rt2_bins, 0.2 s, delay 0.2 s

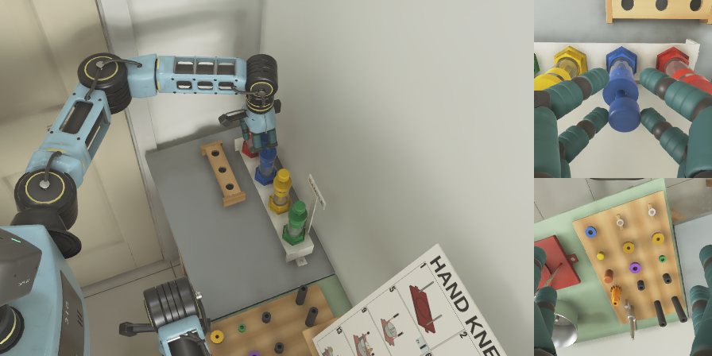R 285 29 282, 0 0 -100, 0 100 0, 112, tips 19 -66 131, 19 66 131, -19 66 131, -19 -66 131. L 456 508 217, 0 0 -100, -30 95 0, 22, tips 19 20 131, 19 -18 130, -19 -19 131, -19 22 131. Base. Camera 359 -248 1308, 9 51 -85, 100 -8 5

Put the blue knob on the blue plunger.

0 128 128 128 128 128 128 0 128 128 128 128 128 128 128 128 128 128 128 128 128 128 128 128 128 128 204 128 128 128 128 128 128 128 128 128 128 128 128 128 128 128
